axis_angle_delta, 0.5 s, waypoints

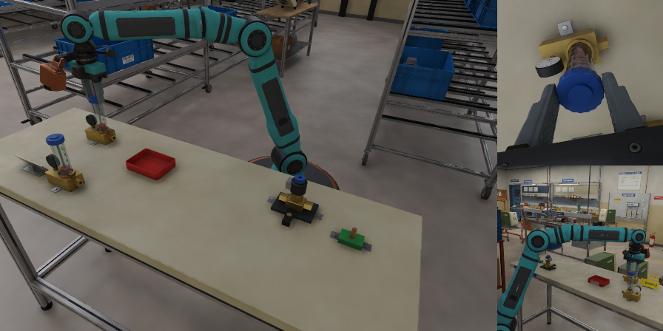R 400 -686 168, 0 0 -100, 32 95 0, 43. Base. Camera 1328 -42 620, -82 -9 -57, -15 99 5

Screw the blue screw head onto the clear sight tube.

position: 0.1 -0.1 -0.3; rotation: 0.00 0.00 -1.00 71.4; gripper: 3.3
base: 0.0 0.0 0.0
